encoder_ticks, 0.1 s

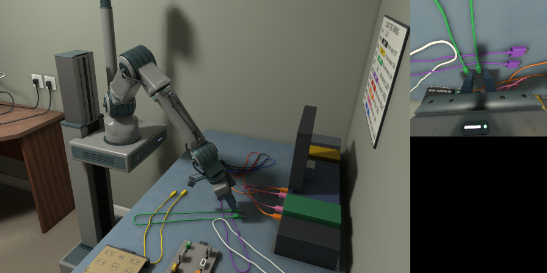R joints 45 48 25 99 15 21 -68, 628 -197 36, 42 21 -88, -41 91 2, 23. Torso joints 522. Base. Camera 838 -1074 710, -31 85 -43, 93 36 3
2559,2594,2328,3171,2216,2283,1280,23,522,0,0,2048

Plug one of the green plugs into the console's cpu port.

2561,2618,2330,3170,2212,2262,1273,23,523,0,0,2048
